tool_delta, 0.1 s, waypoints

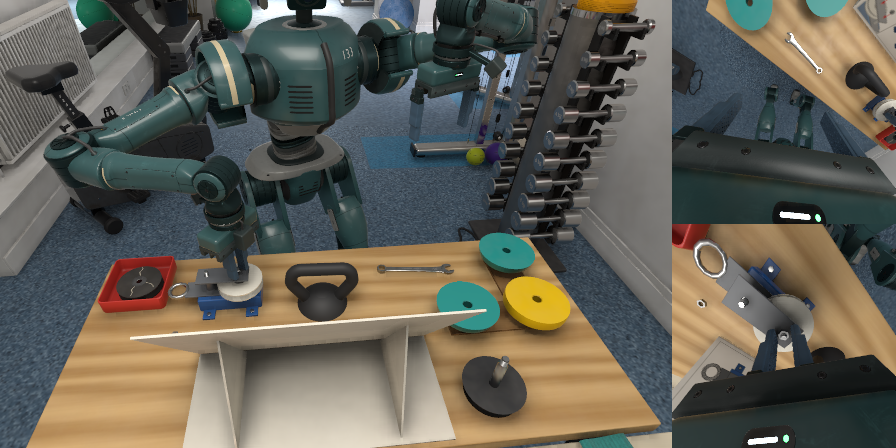R -192 568 557, 1 100 0, 47 0 88, 20. L 201 343 720, 0 100 0, -87 0 -49, 110. Base. Camera 655, 0 63 77, 100 0 0

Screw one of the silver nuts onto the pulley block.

R500500499500500500480 L500500500 B500500500
